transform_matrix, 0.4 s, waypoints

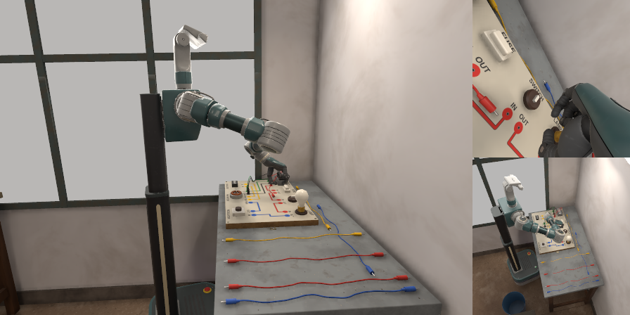R 458 -130 911, -2 -40 -92, 100 -8 2, 10, tips 18 29 107, 18 65 108, 7 44 74, -10 40 66, -21 39 59. Base. Camera -75 -1246 1323, 27 94 -22, 96 -28 -2
matrix: 0.084 0.996 -0.016 0.458 0.911 -0.084 -0.403 -0.130 -0.403 0.019 -0.915 0.911; gripper: 0.010; thumb: 0.018 0.029 0.107; index: 0.018 0.065 0.108; middle: 0.007 0.044 0.074; ring: -0.010 0.040 0.066; little: -0.021 0.039 0.059
base: 0.000 0.000 0.000

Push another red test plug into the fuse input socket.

matrix: 0.033 0.999 -0.015 0.419 0.841 -0.036 -0.539 -0.146 -0.540 0.005 -0.842 0.905; ring: -0.010 0.040 0.065; little: -0.021 0.039 0.060
